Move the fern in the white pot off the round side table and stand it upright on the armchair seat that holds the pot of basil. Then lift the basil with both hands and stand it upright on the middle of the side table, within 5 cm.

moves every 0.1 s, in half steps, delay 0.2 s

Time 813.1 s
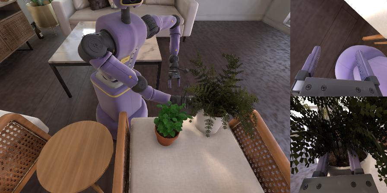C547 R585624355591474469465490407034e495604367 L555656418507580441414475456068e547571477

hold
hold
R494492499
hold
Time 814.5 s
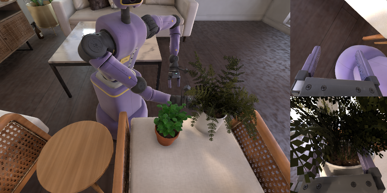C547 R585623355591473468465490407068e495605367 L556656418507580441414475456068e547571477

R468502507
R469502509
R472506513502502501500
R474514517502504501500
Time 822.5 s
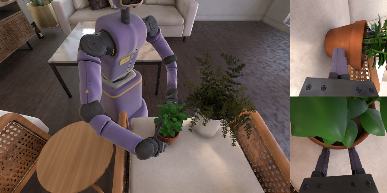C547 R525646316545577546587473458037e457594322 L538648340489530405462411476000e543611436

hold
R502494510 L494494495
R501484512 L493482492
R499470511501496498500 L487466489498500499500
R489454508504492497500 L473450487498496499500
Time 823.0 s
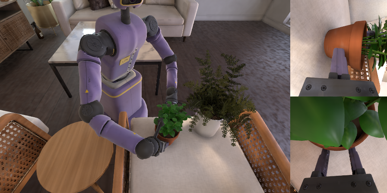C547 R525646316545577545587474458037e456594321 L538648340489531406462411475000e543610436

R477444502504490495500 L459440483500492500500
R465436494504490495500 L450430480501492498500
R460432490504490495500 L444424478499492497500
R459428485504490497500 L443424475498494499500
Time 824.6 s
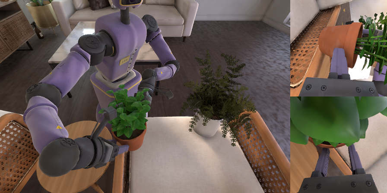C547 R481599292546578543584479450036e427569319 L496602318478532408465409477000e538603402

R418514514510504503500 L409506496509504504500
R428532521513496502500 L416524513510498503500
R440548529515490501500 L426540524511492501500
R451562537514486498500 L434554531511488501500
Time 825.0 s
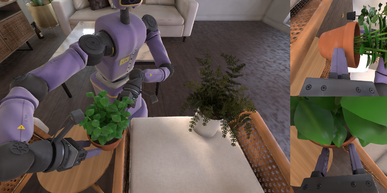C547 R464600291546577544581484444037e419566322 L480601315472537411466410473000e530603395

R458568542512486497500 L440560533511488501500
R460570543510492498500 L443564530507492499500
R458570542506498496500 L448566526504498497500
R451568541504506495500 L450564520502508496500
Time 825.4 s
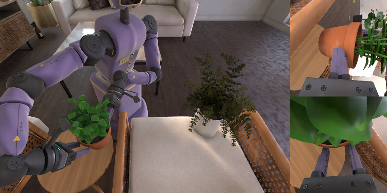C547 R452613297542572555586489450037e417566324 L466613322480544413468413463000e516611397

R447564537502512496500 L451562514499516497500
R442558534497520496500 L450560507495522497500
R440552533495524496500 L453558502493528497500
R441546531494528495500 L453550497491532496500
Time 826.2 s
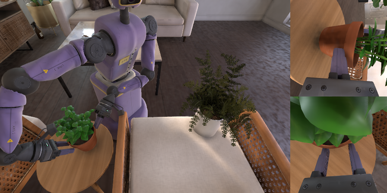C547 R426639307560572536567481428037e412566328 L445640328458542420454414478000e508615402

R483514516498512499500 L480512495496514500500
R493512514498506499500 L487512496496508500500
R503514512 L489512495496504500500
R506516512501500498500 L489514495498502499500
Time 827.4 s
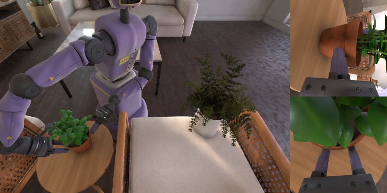C547 R419647310564572526557478421036e412571328 L441646327447538424452413490000e505614400

R497498496 L508506511
R487498489 L520502523503502499500
R479498492500502500500 L513490537507506499500
R474498503500506500532 L495480551512512499500
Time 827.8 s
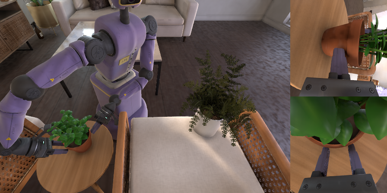C547 R417647308565572526556477421036e412574328 L443646329447539425451413489000e508614401

R469494518499510493500 L485462564513520500500
R465482527499510488500 L489446570516524499540e558462466
R465462518499506488500 L507432554512520499540e565450462
R468444507497504492500 L530422530504514500540
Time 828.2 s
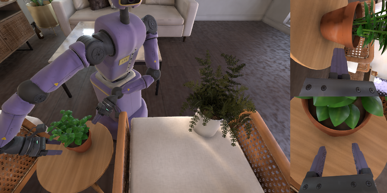C547 R410645311569569522550475417064e411579331 L441638341438546437449415487000e519610398

R473434496496500498500 L549422508497506501540
R479432488496498503500 L560424491491500500540
R483432481497496505500 L568428479486496502536
R484434479498496508500 L573434477481490502500e556462513
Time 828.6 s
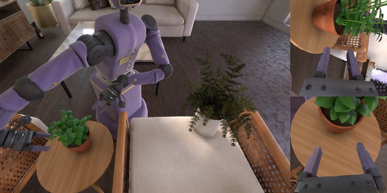C547 R404634310571567520549472417068e409576332 L449624344435547440449415490039e530602394

R487440481497496510500 L576438485479486501500e552472525
R491450482496498509500 L571444494480484499500
R494464488497498507500 L555460506485486499500
R496476494 L532478516491490500500
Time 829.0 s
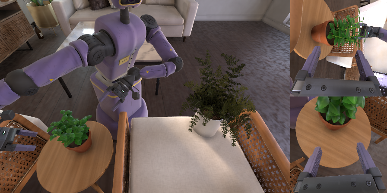C547 R401620304566573520553474419068e410567330 L467609340440537429449414498068e544594399

R498488499 L516490512495494502500
R499496502500500500500
L501498503
hold
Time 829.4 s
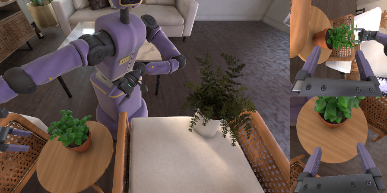C547 R400617303564574520554474420068e410567330 L471606342444533424450413499068e547595404

hold
hold
R502496505
hold
R502498505
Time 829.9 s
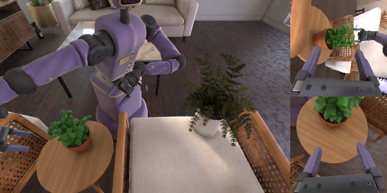C547 R400617303564574520554475420068e410567330 L471606342444533424450413499068e547595404

hold
hold
hold
hold
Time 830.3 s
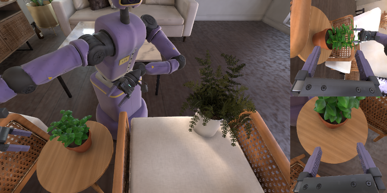C547 R400617303564574520554475420068e410565329 L471606342444533424450413499068e547595404

hold
hold
hold
hold
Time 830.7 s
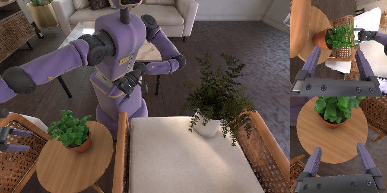C547 R400617303564574520554474420068e410565329 L471606342444533424450413499068e547595404

hold
hold
hold
hold
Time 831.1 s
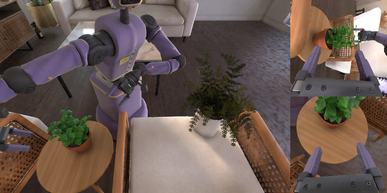C547 R400617303564574520554474420068e410565329 L471606342444533424450413499068e547595404

done
